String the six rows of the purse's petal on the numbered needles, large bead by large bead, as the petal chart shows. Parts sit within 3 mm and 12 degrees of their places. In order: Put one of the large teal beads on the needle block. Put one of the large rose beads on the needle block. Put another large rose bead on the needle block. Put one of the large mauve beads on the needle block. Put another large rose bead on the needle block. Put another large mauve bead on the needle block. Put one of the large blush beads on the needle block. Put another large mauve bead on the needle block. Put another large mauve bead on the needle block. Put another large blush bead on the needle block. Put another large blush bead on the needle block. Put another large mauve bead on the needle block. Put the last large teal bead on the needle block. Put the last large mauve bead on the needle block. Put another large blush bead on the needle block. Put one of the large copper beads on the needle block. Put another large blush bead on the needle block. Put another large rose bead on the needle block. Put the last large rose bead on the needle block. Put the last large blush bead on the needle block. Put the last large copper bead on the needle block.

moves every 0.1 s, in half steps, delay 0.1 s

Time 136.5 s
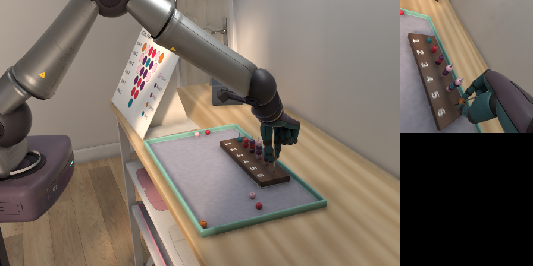C523 R539632523500600500555500584003t517533624i516559626m507545563r490543556l478542551e458525485

R498524498t500499500i500501500
Rt500497500i500503500
R498496498t500495500i499505500
R498480498t499495500i499506500m500499505r500498503l500498504
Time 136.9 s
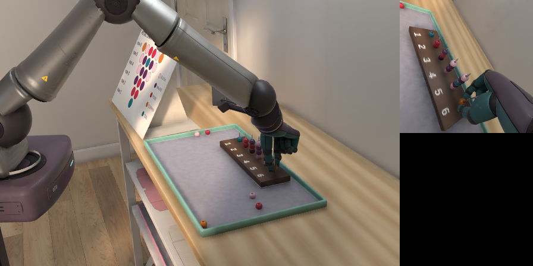C523 R539637523500600500555500584007t516531624i516561626m507545563r490543556l478542551e461528484

R498460498t499498500m500499504r501497504l500499503
R498426498i500502500m500499507r500498506l501498505
R496398498l501500503
R494380492m499501504l500500503e448452519
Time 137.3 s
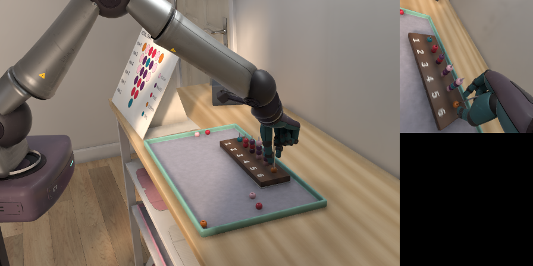C523 R539629523500600500555500584012t516528624i515567626m507543569r490540562l478540555e458525485

R486386484m499500502r500500502l500500502
R471430463m500500502r500500502
R455482441m500500502r500500502l501500501
R444540425m500500502r500500502l501500501
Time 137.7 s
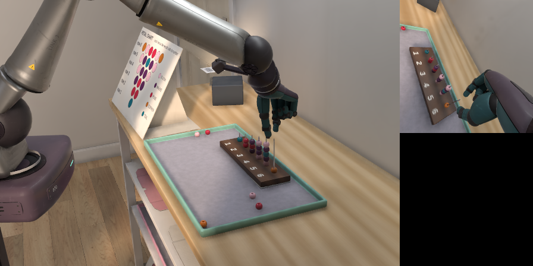C523 R536613519501600500555500584012t515528624i515567626m506544572r490540564l478540558e449517486

R442574423m500500502
R444596429l500499501
R451602439
R463588455
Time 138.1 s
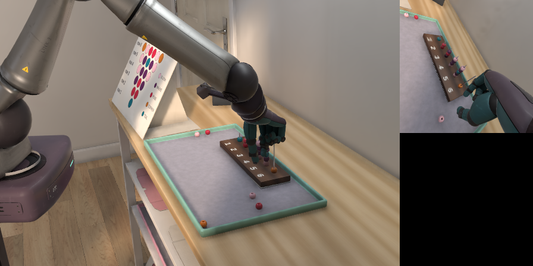C523 R527625507501600500555500584012t515528624i515567626m506543574r490540566l479539559e447516478

R477564473e525524473
R488536486e518516490
hold
hold
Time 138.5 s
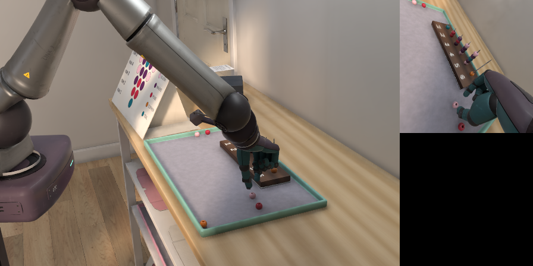C523 R523636502500600500555500584012t515528624i515567626m506544574r490540566l478539559e451520472

hold
hold
R498514500500500502500
R498530500
R496540500
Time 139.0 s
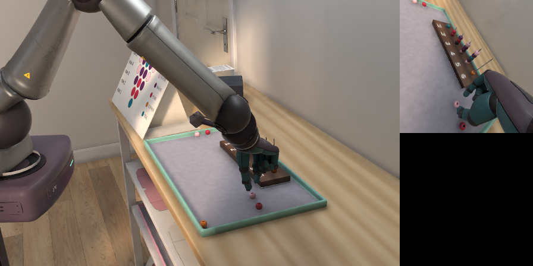C523 R523637502500600500555500584012t515528624i515567626m506544574r490540566l478539559e451520472

R498536500
R498526500
R498516500
hold
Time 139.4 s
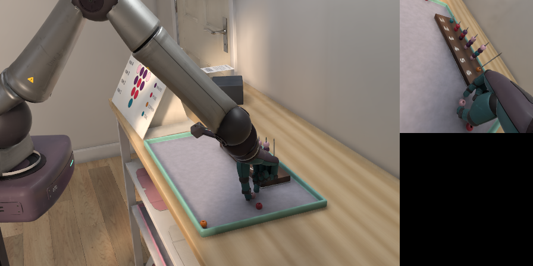C523 R523643502499600500554500584012t515528624i515567626m506544574r490540566l478539559e455524471

R498502498
hold
Rt499505500i500494500
hold
Rt500505500i501493500
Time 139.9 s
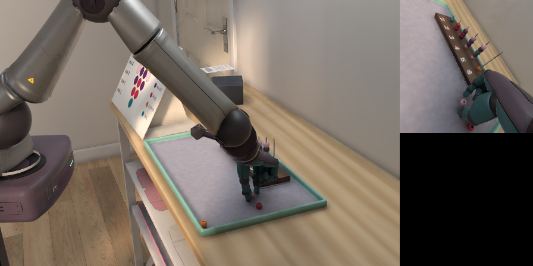C523 R523644502499600500555500584009t515530624i515565626m506544574r490540566l478539559e455524470

Rt500505500i501492500
Rt500505500i501492499
Rt501503499i501494498
Rt501507497i502491496m500500498r500500498l501500498
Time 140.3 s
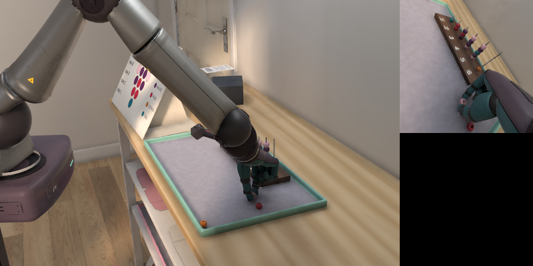C523 R523644502500600500555500584003t515533625i515560627m506544574r490540566l478539559e455524470

Rt501510496i502490496m500500497r500500497
R498498500m500500497r500500497l501501497
R498486500t500511497i501490497m500500497r500500497
R498470502m500500497r500500497l501500498
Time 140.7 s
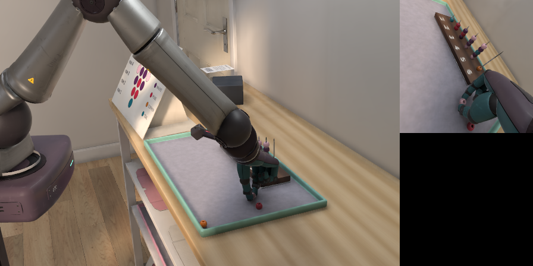C523 R523644502499600500555500584003t515533624i516559626m506544571r490540563l479540557e455524470

R504440506m500500497r500500497l500500498
R510416514
R521398528t501510497m500500497r500501497l500500498
R531394541
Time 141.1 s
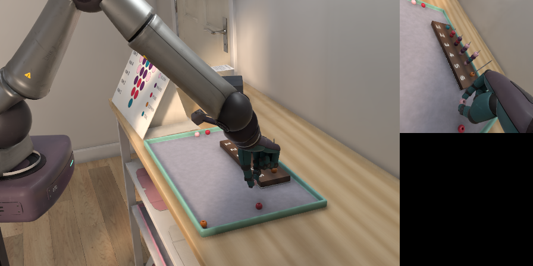C523 R524634504500600500555500584003t515533624i516559626m506544568r490540560l479540554e452520473

R541400555m500500497r500501498l500501498
R550410565
R554430573m500500497r500501498
R554450573m500501498l500501499
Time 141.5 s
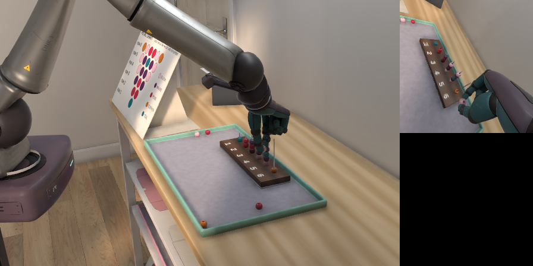C523 R532617513499600500555500584003t515533624i516559626m507544565r490541558l478541552e447515481

R539480555
R525502535r500501499l500501499
R510512516e514512514
hold
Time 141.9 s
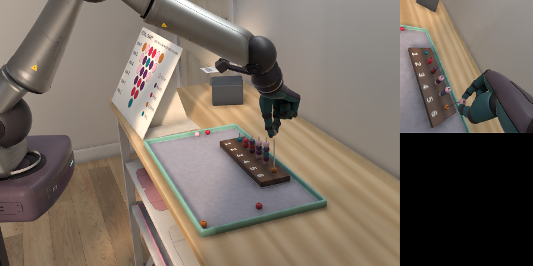C523 R538614523499600500555501584003t515533624i516559626m507545563r490542556l478542551e450518486

hold
hold
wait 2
R496502496
R496506496
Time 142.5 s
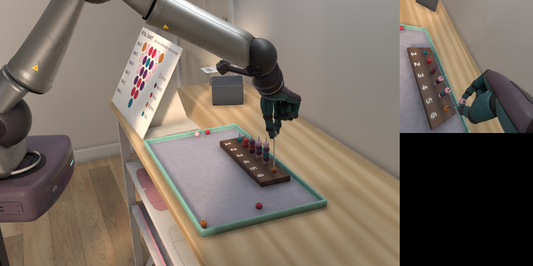C523 R539615523499600500555500584003t515533624i516559626m507545563r490542556l478542551e451518488

R496510496
R498512498
R498512498
R498510498
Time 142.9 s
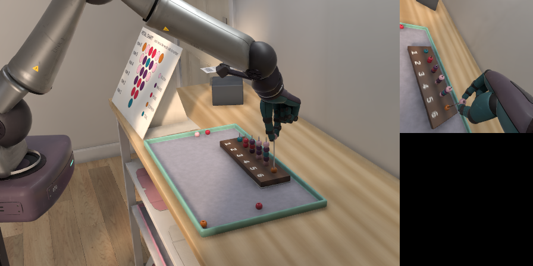C523 R538617523499600500555500584003t515533624i516559626m507545563r490542556l478542551e452519487

hold
hold
hold
R498516500
R498536500
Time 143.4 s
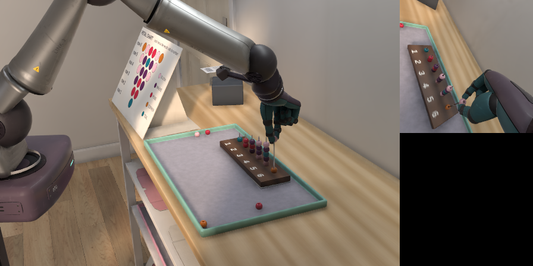C523 R538618523499600500555500584003t515533624i516559626m507545563r490542556l478542551e452519487

R498560498
R498572498
R496570498
R498560498t501508498i501493498
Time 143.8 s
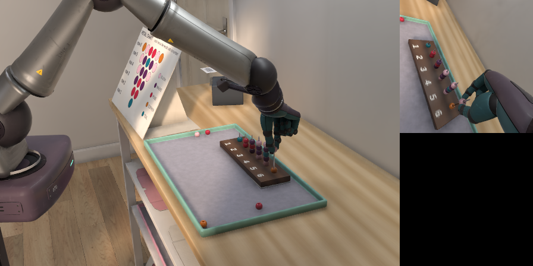C523 R538626523499600500554500584003t515533624i516559626m507545563r490542556l478542551e456523486

R498540498t500503499i500497499
R498522498t500499500i500501500
Rt500497500i500503500
R498496500t500495500i500505500
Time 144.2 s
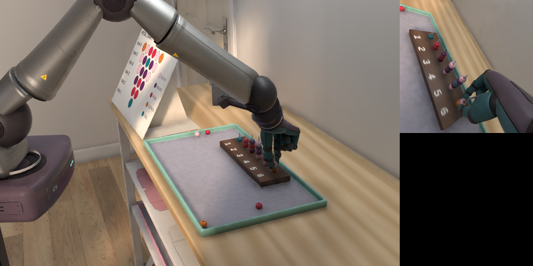C523 R538635523499600500555500584005t515532624i515560626m507545563r490542556l478542551e460527484

R498484498t500494500i499506500m500498503r500500503l500498504
R498466498t500497500i499504500m500499503r500499503l500499503
R498436498500500498500m500499507r500498507l501498505
R498410498t500501500m500501505r500500504l501500503e460462517
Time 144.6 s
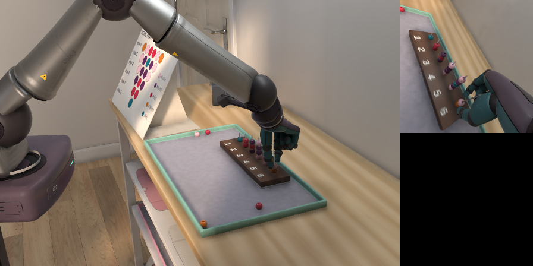C523 R538633523499600500555500584013t515527624i515566626m507544565r490542558l478541554e459526485

R496390494m500500503r500500503l500500503e452456517
R492392484m500500502r500500502l500500502e452458511
R481422456m499500502e458464491
R468462431r500500502l500500501e467474475
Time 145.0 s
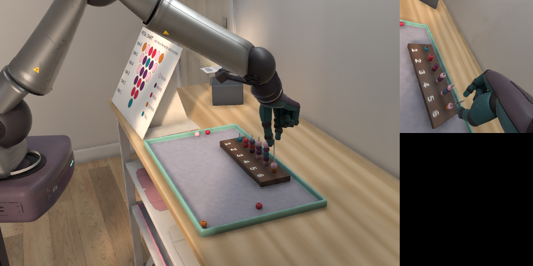C523 R538617522500600500555500584012t515528624i515567626m507544570r490541563l478540557e451519487

R462510409m500500502r500500502l500500501
R458542403m500500502
R458568405m500500502l501499501
R460578409m500500502
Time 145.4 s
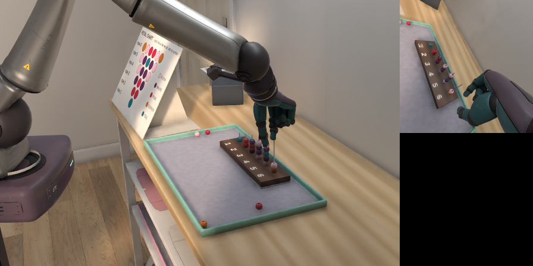C523 R533615509500600500555500584012t515528624i515567626m506543573r490541565l478540559e447515481

R464586417
R468584429
R477572449
R483552468
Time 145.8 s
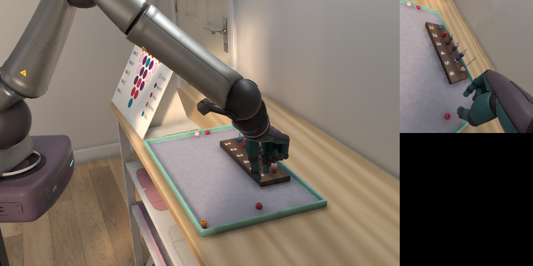C523 R527629494500600500555500584012t515528624i515567626m506543574r490541566l479539559e449519471

R492528486
hold
R498502498
hold
